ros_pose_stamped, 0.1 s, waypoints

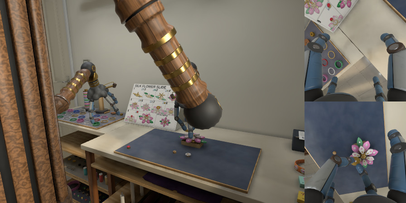R 618 -195 115, -1 -1 -100, 48 -88 0, 14, tips 0 -17 179, 127 0 171, 0 17 179, -126 0 172. L 583 354 144, 34 0 -94, 0 -100 0, 195, tips 0 110 179, 110 0 179, 0 -110 179, -110 0 179. Base. Camera -298 -603 470, 81 55 -21, 55 -83 -4
right_pose: {position: {x: 0.6180, y: -0.1952, z: 0.1148}, orientation: {x: 0.969, y: 0.247, z: -0.005, w: 0.002}}
right_gripper: {position: 0.0143}
right_thumb: {thumb_x: 0.0000, thumb_y: -0.0171, thumb_z: 0.1788}
right_index: {index_x: 0.1268, index_y: 0.0000, index_z: 0.1713}
right_middle: {middle_x: 0.0001, middle_y: 0.0168, middle_z: 0.1791}
right_ring: {ring_x: -0.1262, ring_y: 0.0000, ring_z: 0.1717}
left_pose: {position: {x: 0.5825, y: 0.3539, z: 0.1440}, orientation: {x: -0.985, y: 0.000, z: -0.173, w: 0.001}}
left_gripper: {position: 0.1954}
left_thumb: {thumb_x: 0.0000, thumb_y: 0.1098, thumb_z: 0.1788}
left_index: {index_x: 0.1097, index_y: 0.0000, index_z: 0.1789}
left_middle: {middle_x: 0.0000, middle_y: -0.1098, middle_z: 0.1788}
left_ring: {ring_x: -0.1098, ring_y: 0.0000, ring_z: 0.1788}
base: {forward: 0.0000, left: 0.0000, turn_left: 0.000}

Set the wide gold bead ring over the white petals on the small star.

right_pose: {position: {x: 0.6455, y: -0.2034, z: 0.1094}, orientation: {x: 0.970, y: 0.241, z: -0.001, w: 0.001}}
right_gripper: {position: 0.0000}
right_thumb: {thumb_x: 0.0000, thumb_y: -0.0137, thumb_z: 0.1769}
right_index: {index_x: 0.1276, index_y: 0.0000, index_z: 0.1708}
right_middle: {middle_x: 0.0000, middle_y: 0.0108, middle_z: 0.1760}
right_ring: {ring_x: -0.1260, ring_y: 0.0000, ring_z: 0.1712}
left_pose: {position: {x: 0.5822, y: 0.3538, z: 0.1442}, orientation: {x: -0.986, y: 0.000, z: -0.169, w: 0.000}}
base: {forward: -0.0004, left: -0.0003, turn_left: 0.000}
